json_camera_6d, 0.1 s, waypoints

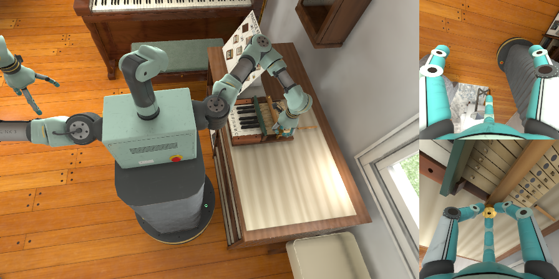R 353 -41 1160, -5 47 88, 98 -16 14, 20, tips 0 -18 145, 16 9 146, -16 9 146. L -690 -175 942, -5 47 88, 64 -66 39, 142, tips 0 82 147, 71 -41 147, -71 -41 147. Base. Camera 1082, 5 -47 -88
{"right": {"position": [0.353, -0.041, 1.160], "rotation": [-0.203, -0.866, 0.456, 0.978, -0.155, 0.141], "gripper": 0.020, "thumb": [0.000, -0.018, 0.145], "index": [0.016, 0.009, 0.146], "middle": [-0.016, 0.009, 0.146]}, "left": {"position": [-0.690, -0.175, 0.942], "rotation": [-0.768, -0.581, 0.271, 0.639, -0.663, 0.390], "gripper": 0.142, "thumb": [0.000, 0.082, 0.147], "index": [0.071, -0.041, 0.147], "middle": [-0.071, -0.041, 0.147]}, "base": [0.000, 0.000, 0.000]}

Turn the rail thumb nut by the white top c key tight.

{"right": {"position": [0.354, -0.042, 1.159], "rotation": [0.623, -0.673, 0.398, 0.780, 0.568, -0.262], "gripper": 0.006, "thumb": [0.000, -0.012, 0.144], "index": [0.008, 0.005, 0.143], "middle": [-0.008, 0.004, 0.143]}, "left": {"position": [-0.689, -0.175, 0.943], "rotation": [-0.766, -0.582, 0.273, 0.641, -0.662, 0.388], "gripper": 0.142, "thumb": [0.000, 0.082, 0.147], "index": [0.071, -0.041, 0.147], "middle": [-0.071, -0.041, 0.147]}, "base": [0.000, 0.000, 0.000]}
